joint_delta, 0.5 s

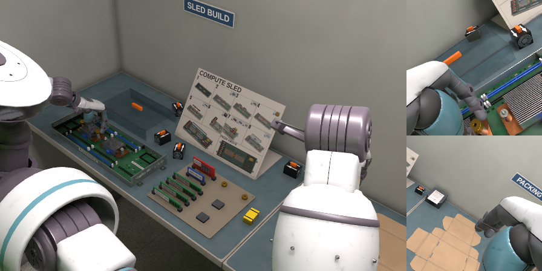R joints 3 81 62 119 90 -103 21, 429 -546 531, 0 0 -100, 100 0 0, 119, tips 21 -14 152, 30 130 154, 6 130 155. L joints 111 85 -120 111 52 -36 47, 600 508 59, 0 0 -100, -100 0 0, 0, tips 8 -45 153, 38 -70 155, 9 -55 87. Torso joints 527. Base. Camera -206 -756 1133, 60 52 -60, 67 -75 2

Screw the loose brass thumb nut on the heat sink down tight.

Rt500500500i500500500 L499499500498500502500512t514510500i487489500m500500500 B500500500
